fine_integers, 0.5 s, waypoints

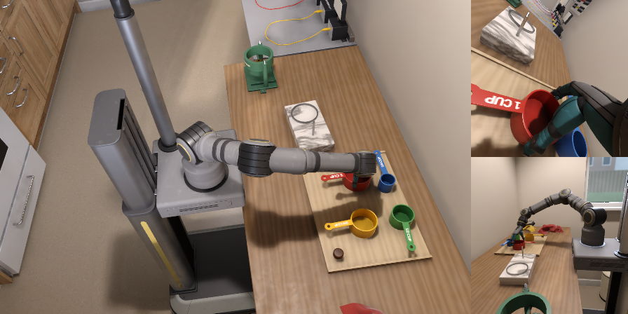R 551 -57 55, 0 0 -100, 48 88 0, 81, tips 13 -14 101, 17 90 104, 3 88 105. Base. Camera 187 -777 1131, -2 62 -78, 99 -10 -10
55089,-5738,5497,-7743,-30425,21,8060,1253,-1425,10145,1750,9028,10376,342,8812,10538,0,0,0

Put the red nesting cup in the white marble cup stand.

55083,-5763,5491,-7753,-30423,23,6866,1346,1022,10640,1758,7538,10725,334,7676,10602,15,-10,-1
